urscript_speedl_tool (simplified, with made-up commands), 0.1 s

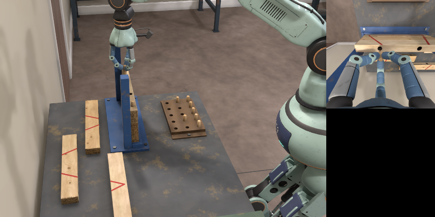R -128 675 1277, 0 100 0, -34 0 -94, 7, tips 0 -11 146, 10 6 146, -10 6 145. Base. Camera 876, 1 56 83, 100 -1 0

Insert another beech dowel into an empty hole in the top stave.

speedl(in_tool([0.010, -0.024, 0.028, 0.00, 0.00, 0.00]), a=5)
rq_move(255)
set_thumb([0.000, -0.016, 0.016])
set_index([0.023, 0.011, 0.018])
set_middle([-0.016, 0.019, 0.027])
set_base([0.000, 0.000, 0.00])
